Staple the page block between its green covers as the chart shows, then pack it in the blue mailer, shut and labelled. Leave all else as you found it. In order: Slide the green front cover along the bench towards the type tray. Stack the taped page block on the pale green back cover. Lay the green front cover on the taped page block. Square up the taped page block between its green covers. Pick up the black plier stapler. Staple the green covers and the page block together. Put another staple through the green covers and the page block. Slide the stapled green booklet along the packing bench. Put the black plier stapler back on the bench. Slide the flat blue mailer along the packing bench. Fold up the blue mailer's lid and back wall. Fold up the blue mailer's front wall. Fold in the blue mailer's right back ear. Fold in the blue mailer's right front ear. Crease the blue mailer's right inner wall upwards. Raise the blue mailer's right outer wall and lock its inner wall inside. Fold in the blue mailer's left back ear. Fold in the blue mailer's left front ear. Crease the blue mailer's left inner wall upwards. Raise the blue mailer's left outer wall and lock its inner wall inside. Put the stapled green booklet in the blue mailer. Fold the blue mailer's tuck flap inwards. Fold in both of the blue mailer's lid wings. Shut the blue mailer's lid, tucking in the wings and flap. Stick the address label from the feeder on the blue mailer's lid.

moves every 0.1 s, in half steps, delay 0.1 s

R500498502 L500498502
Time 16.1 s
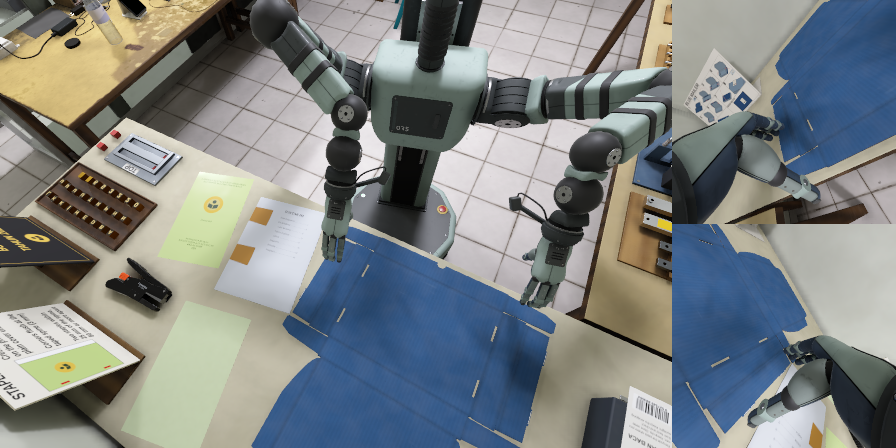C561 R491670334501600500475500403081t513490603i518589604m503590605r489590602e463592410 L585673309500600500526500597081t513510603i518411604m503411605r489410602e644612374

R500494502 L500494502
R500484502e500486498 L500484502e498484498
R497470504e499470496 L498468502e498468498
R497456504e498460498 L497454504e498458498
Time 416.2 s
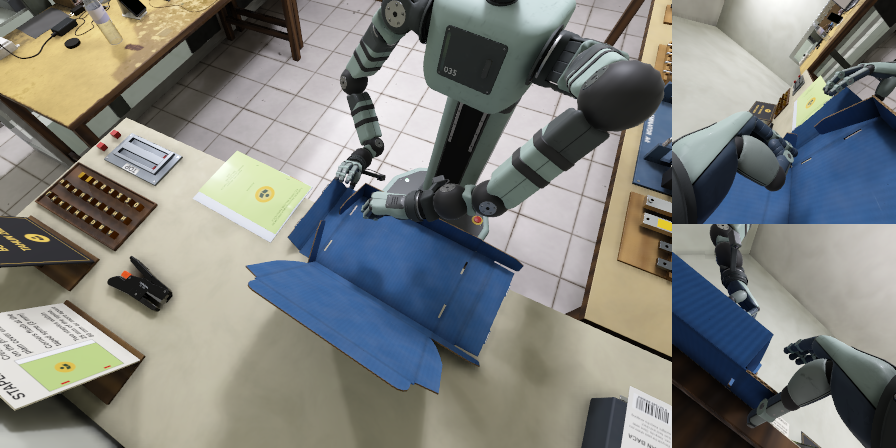C561 R492693384468505405498400495081t513489603i518589604m503590605r489591602e501686486 L510675351463592509589539478000t518463568i515463603m505464563r491466556e591586344

L513576492499500494500
L511576491499500496500
L513574494499500496500
R502498500 L515570494499500496500
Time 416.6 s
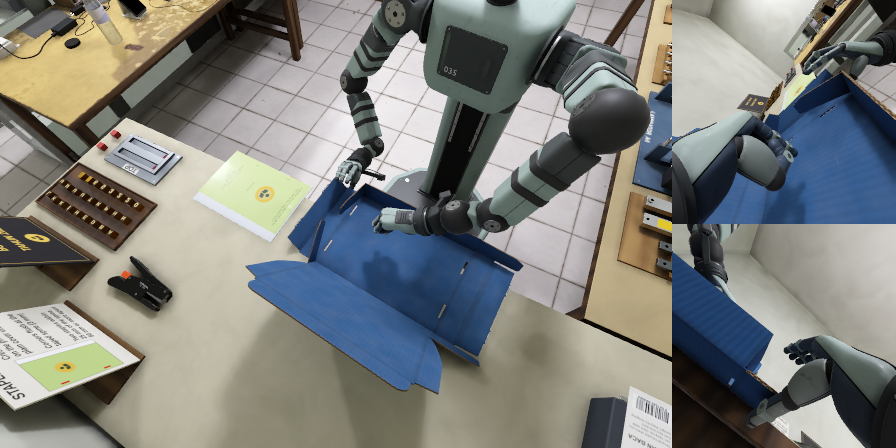C561 R492693384468505405498400495081t513489603i518589604m503590605r489591602e501686486 L515689349466594509591535477000t518463568i515463603m505464563r491466556e589596340

L508542497
L504514501
L502500502
hold
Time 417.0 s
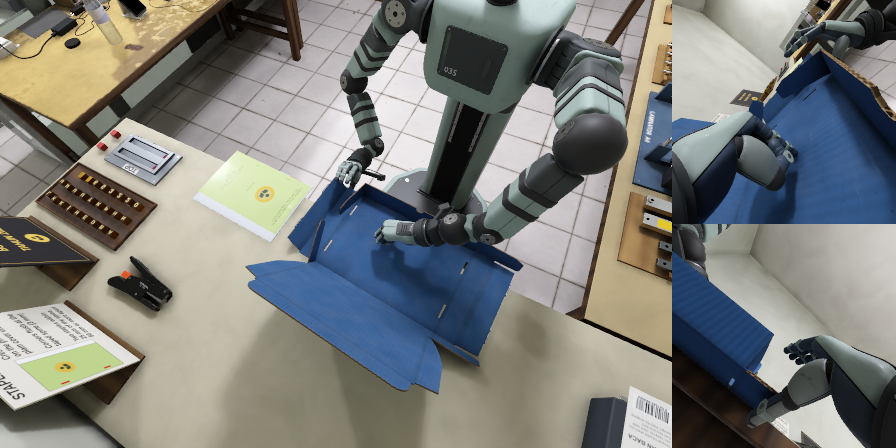C561 R492693384468505405498400495081t513489603i518589604m503590605r489591602e501686486 L517699348468594508592533477000t518463568i515463603m505464563r491466556e587603338

hold
L502504500
L500510500
L500514500
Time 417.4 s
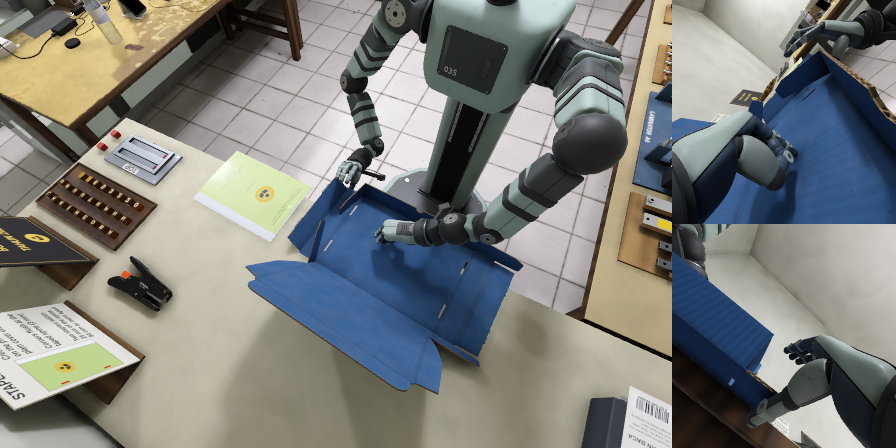C561 R492693384468505405498400495081t513489603i518589604m503590605r489591602e501686486 L517699348468594508592533477000t518463568i515463603m505464563r491466556e587604338

L502518500
Li499497501
hold
Li499496501
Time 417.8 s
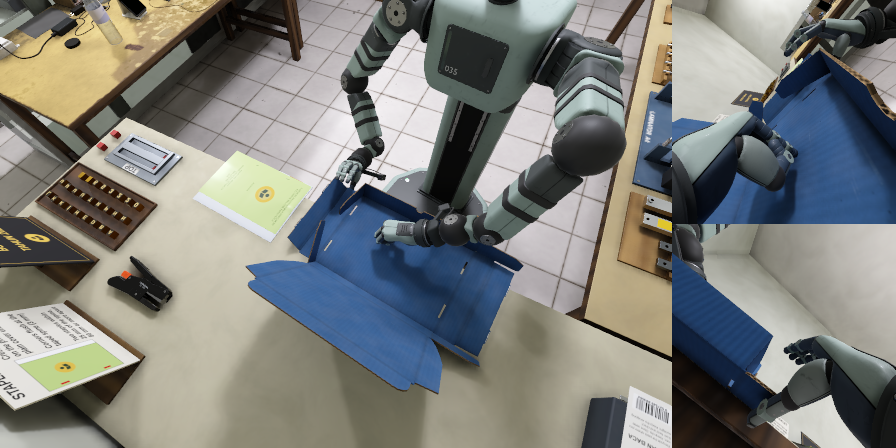C561 R493693384468505405499400495081t513489603i518589604m503590605r489591602e501686486 L517700348467594509591534477000t518464568i515464603m505464563r491466556e587605338

hold
L502520500i499495502
L502524500
L504528501i499494502
L504532501i499493502
Li498490503
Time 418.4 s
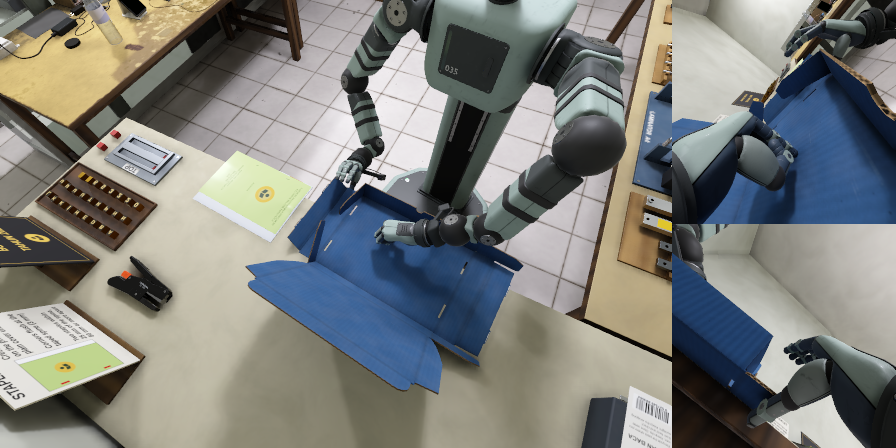C561 R493693384468505405499400495081t513489603i518589604m503590605r489591602e501686486 L517699348466594509591535477000t518463568i515464603m505464563r491466556e587605338

L502532500i498489503
Li498489503
Li498488503
hold
R498498500t499500500 Li498487503
R496484501 L500534500
R494468501502498500500
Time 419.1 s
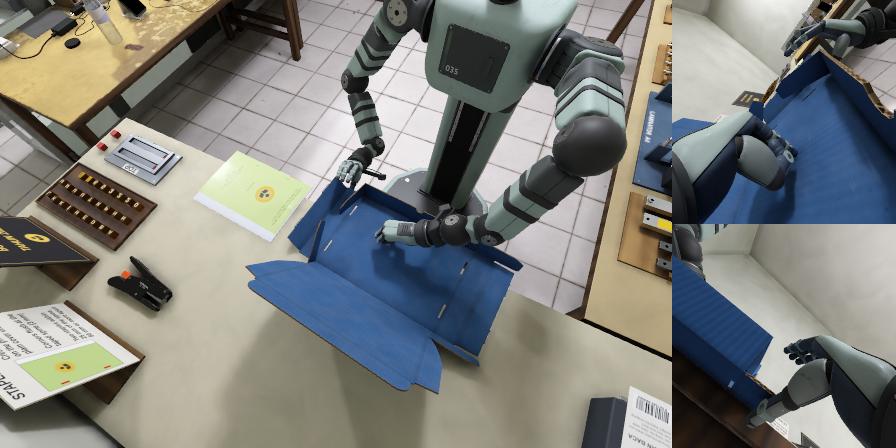C561 R493693384468505405499400495081t513489603i518589604m503590605r489591602e501686486 L517700348466594509591535477000t518463568i515463603m505464563r491466556e587606338

R496466497506490499500 Li498486504
R497474493511480495500t500504501
R499478492515474496500t500506502 Li498488503
R499480490515474496500t500508503 Li498487503
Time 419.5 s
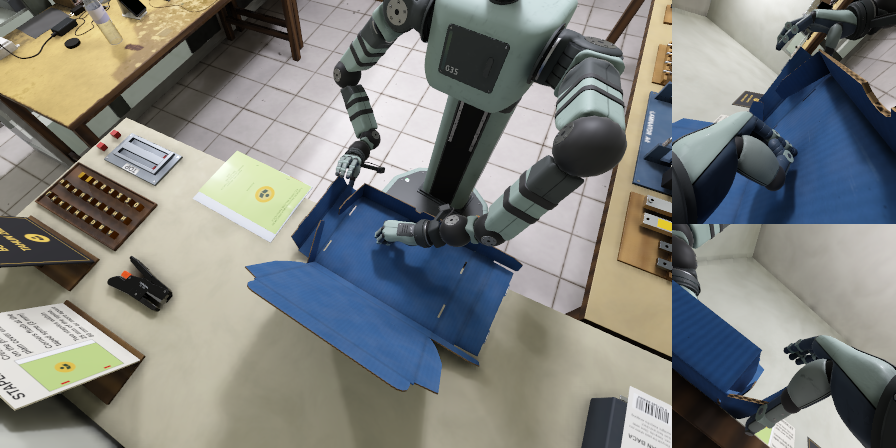C561 R493687384475510404498400491081t512484601i518589604m503590605r489591602e494681489 L517699348466594509591535477000t518463568i515462604m505464563r491466556e587606338

R502482486515474496500t500509503
R506484485516474498500t500510503 Li497485504
R508484485516474500500t500511504e466462509 Li497487504
R508486485514476500500t500510503 L504536501i497483504
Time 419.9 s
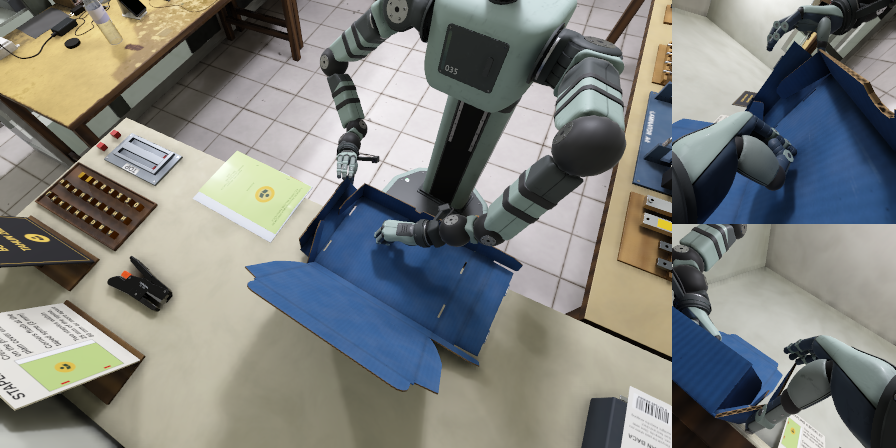C561 R495684382494521402499402479081t512486602i518589604m503590605r489591602e484672492 L516699348466594509591535477000t518463568i515461603m505464563r491466556e587606338

R508490485514478500500t501510503 Li497485504
R510494485514478500500 Li497484504
R512494484514478500500t504510503 Li497483504
R512496484512480500500 Li497487504
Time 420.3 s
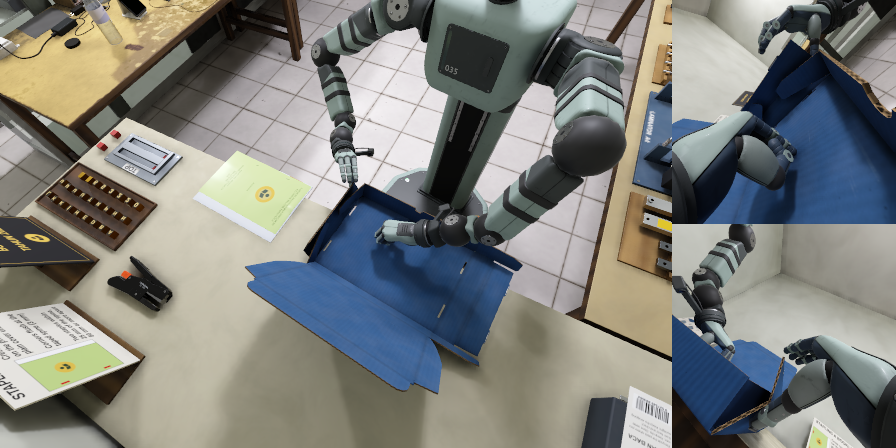C561 R497682379511531406504405469081t509488602i518589604m503590605r489591602e479665493 L517699348466594509591535477000t518463568i515461603m505464563r491466556e587606338

R512498484512480500500t506510503 Li497483504
R514498484510480501500t507511503 Li497488504
R510500487506488501500t508511503
hold
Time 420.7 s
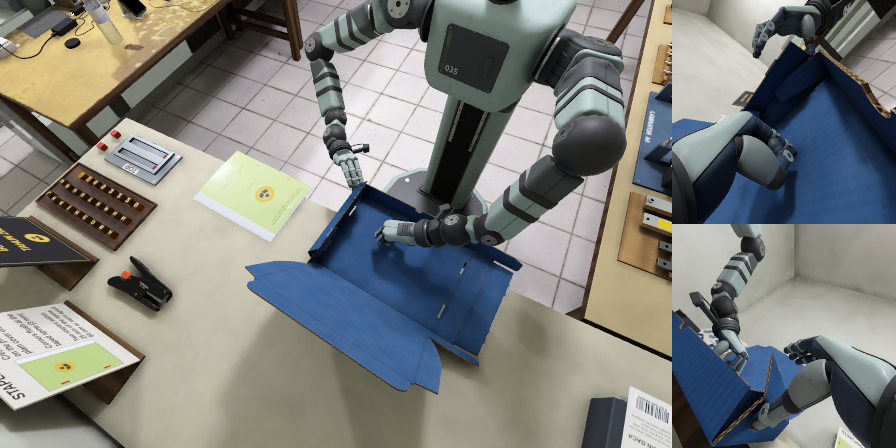C561 R500681377523540411511408462081t509489602i518589604m503590605r489591602e475660491 L517699348466594509591535477000t518463568i515461604m505464563r491466556e587606338

Rt508511503
Li497486503
Rt508511503
Rt508511503
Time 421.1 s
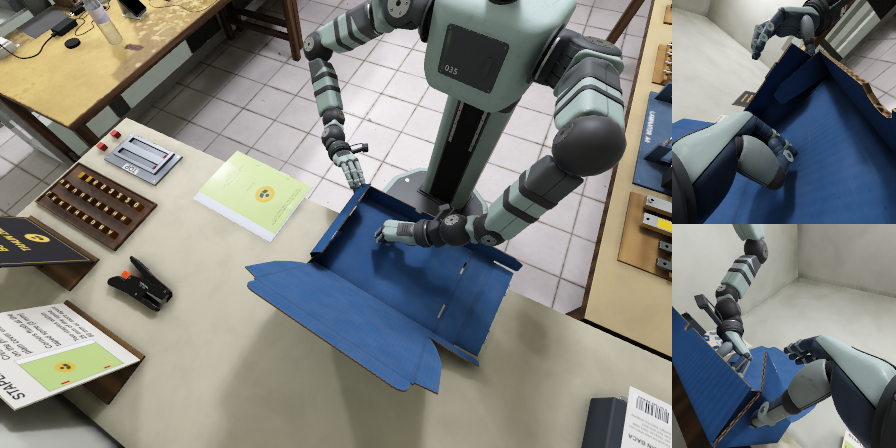C561 R500681376525541412512409461081t511490603i518589604m503590605r489591602e474660490 L517699348466594509591535477000t518463568i515462604m505464563r491466556e587606338

Rt508510502
Rt508509502 Li497485503
Rt508508501
Rt508506501
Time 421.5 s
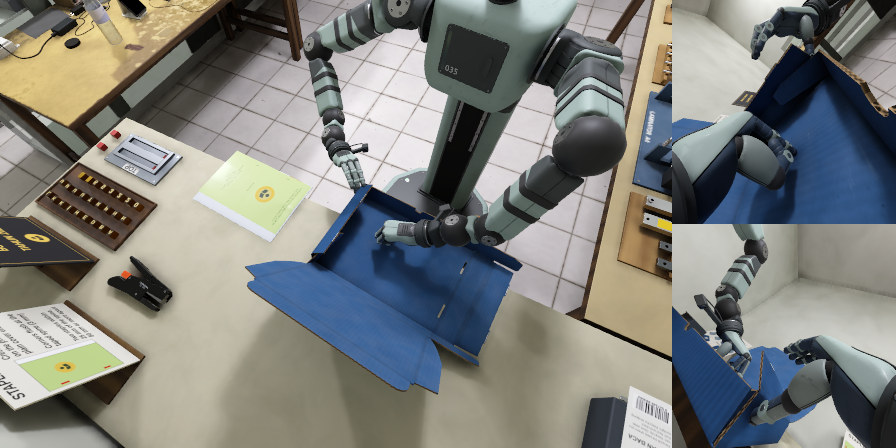C561 R500681376525541412512409461081t512491603i518589604m503590605r489591602e474660490 L517700348466594509591535477000t518463568i515461604m505464563r491466556e587606338

Rt508505501 Li497484503
Rt507503500
Rt507502500
Rt506501499
Rt508501500 Li497483504
hold
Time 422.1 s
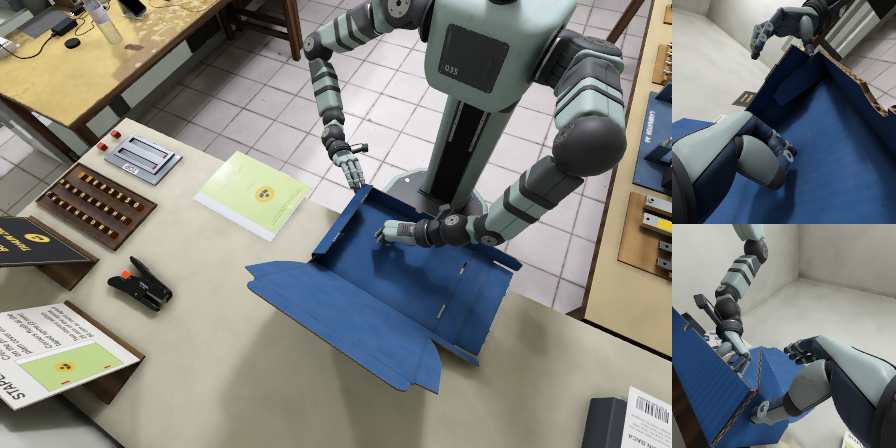C561 R500681376525541412512409461081t513491603i518589604m503590605r489591602e474660490 L517700348466594509591535477000t518463568i515461604m505464563r491466556e587606338

Rt506503501
R502504498
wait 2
Li497483504
Rt505503500
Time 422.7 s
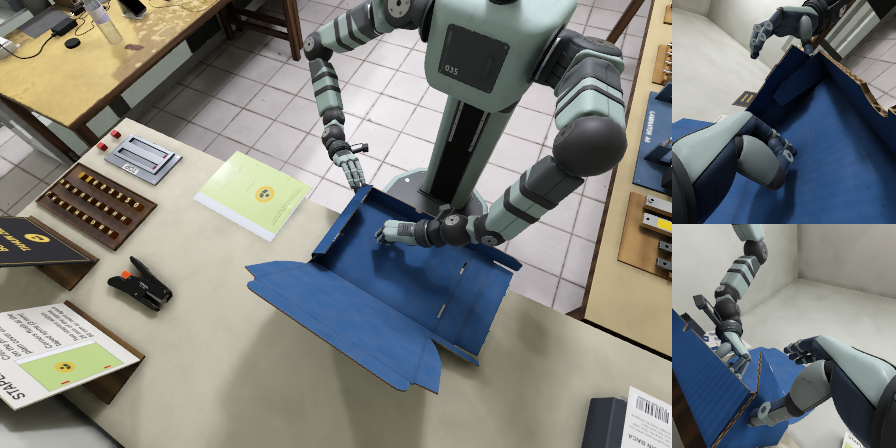C561 R500681376525541412512409461081t513490603i518589604m503590605r489591602e474660490 L517699348466594509591535477000t518463568i515461604m505464563r491466556e587606338

hold
Rt502504500 Li497481504
Rt503504501 Li497480504
Rt505504501
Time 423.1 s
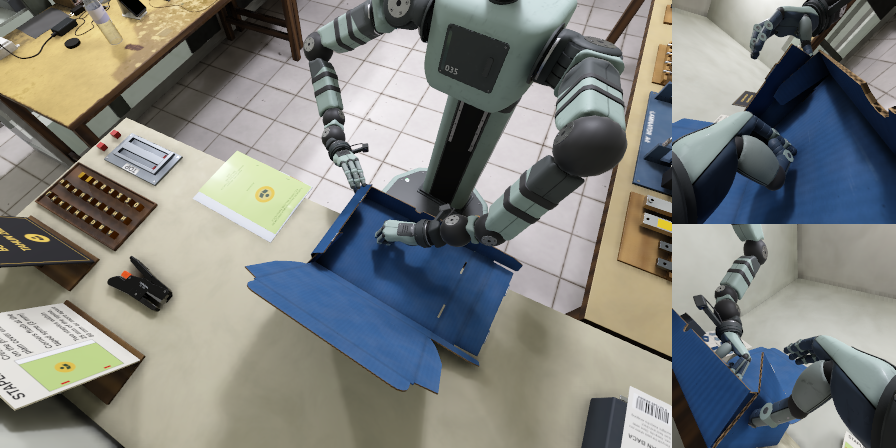C561 R500681376525541412512409461081t511490602i518589604m503590605r489591602e474660490 L517699348466594509591535477000t518463568i515460604m505464563r491466556e587606338

Rt505503501 Li497481503
Rt503504501 Li497483503
Rt504504501 Li497484503
Rt504504501
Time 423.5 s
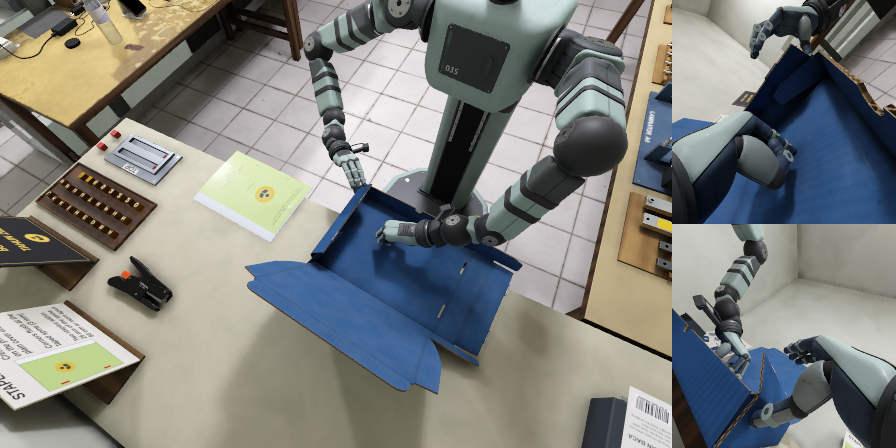C561 R501681376525541412512409461081t511490602i518589604m503590605r489591602e474660490 L517700348466594509591535477000t518463568i514460605m505464563r491466556e587606338

hold
R500504498500500498500t506504501
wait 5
Rt506503501
Rt505503501
Rt506503501
Rt505504501 Li497483503
Rt506504501
Rt505504501
Rt506504501
Rt504506503i500497501m500499500r500499500
R498510500497496495500t502509503i500491501m500495500r500495500 Li497482503
R498516502491492495500m500494500r500494500
